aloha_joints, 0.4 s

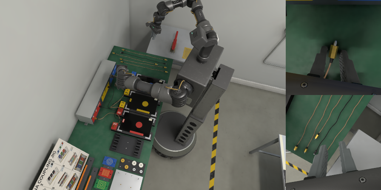R joints 116 47 -125 104 -61 14 -94, 536 -339 282, 9 15 -98, 86 -50 0, 22. L joints 79 6 -122 64 -50 -6 -26, 606 123 16, 18 1 -98, 3 -100 0, 24. Torso joints 835. Base. Camera 10 875 1475, 22 -46 -86, -87 -50 5
[1.373, 0.108, -2.136, 1.114, -0.880, -0.096, -0.461, 0.22, 2.028, 0.822, -2.175, 1.815, -1.066, 0.245, -1.635, 0.20, 0.835, 0.000, 0.000, 0.000]

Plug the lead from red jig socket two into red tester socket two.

[1.373, 0.109, -2.137, 1.114, -0.880, -0.095, -0.462, 0.00, 2.028, 0.822, -2.175, 1.816, -1.066, 0.245, -1.634, 0.20, 0.835, 0.000, 0.000, 0.000]
